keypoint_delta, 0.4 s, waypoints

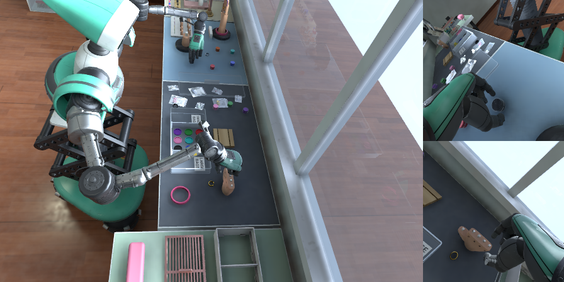R 182 901 588, 0 100 1, 97 0 25, 20, tips 15 22 124, 15 71 125, 6 43 74, -10 40 66, -22 39 60. L 38 1038 1398, 1 100 0, 17 0 99, 25, tips 15 -19 125, 15 -75 126, 6 -43 75, -10 -40 66, -21 -39 59. Base. Camera 1827, 11 78 62, 99 -14 0

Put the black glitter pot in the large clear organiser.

R500500500495500499504500501t500500500i500499500m500501499r500500499l500500500 L499501500500501495502501504t500496500i500504500m500500499r500500500l500500500 B500500500
